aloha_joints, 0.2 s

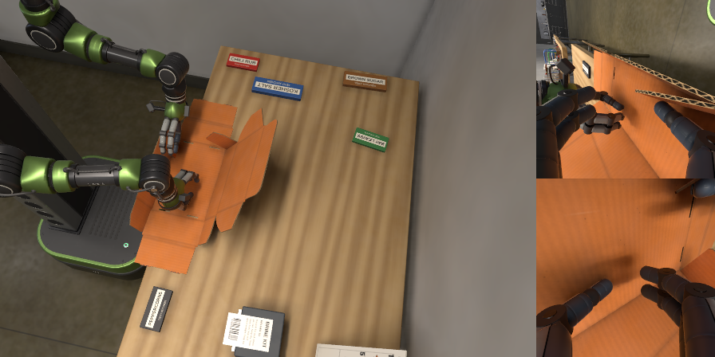R joints -16 0 87 -7 -81 -67, 482 -46 31, 17 57 -80, 0 82 58, 31, tips 0 -23 145, 12 24 147, -12 24 147. L joints -4 -10 97 18 -85 -83, 400 46 75, 5 -84 -53, -3 53 -85, 65, tips 0 41 146, 12 -41 146, -12 -41 146. Torso joints 719. Base. Camera 783 -508 1200, -7 42 -91, 98 21 2
[-0.079, -0.172, 1.702, 0.307, -1.488, -1.453, 0.52, 0.000, 0.041, 0.146, 0.012, -0.041, 0.146, -0.012, -0.041, 0.146, -0.279, 0.003, 1.513, -0.123, -1.411, -1.174, 0.24, 0.000, -0.023, 0.145, 0.012, 0.024, 0.147, -0.012, 0.024, 0.147, 0.719, 0.000, 0.000, 0.000]

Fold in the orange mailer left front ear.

[0.020, -0.119, 1.695, 0.309, -1.554, -1.508, 0.52, 0.000, 0.041, 0.146, 0.012, -0.041, 0.146, -0.012, -0.042, 0.146, -0.277, 0.004, 1.476, -0.120, -1.379, -1.172, 0.52, 0.000, -0.058, 0.146, 0.012, 0.024, 0.147, -0.012, 0.024, 0.147, 0.718, 0.000, 0.000, 0.000]
